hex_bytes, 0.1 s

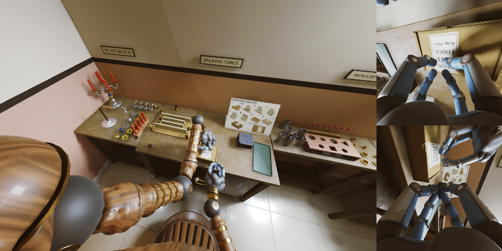R 191 842 361, 26 31 91, 74 -67 2, 16, tips 0 -18 179, 18 0 179, 0 18 179, -18 0 179. L 159 869 533, 34 93 -14, -88 26 -39, 26, tips 0 24 177, 22 0 176, 0 -22 176, -23 0 177. Base. Camera 1754, 0 75 66, 100 0 0

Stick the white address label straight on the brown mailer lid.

8038007F8800800800EB380080080080080080080080080080080080086185681D80F7D6799D34800800800800800800800800800800800800800800800
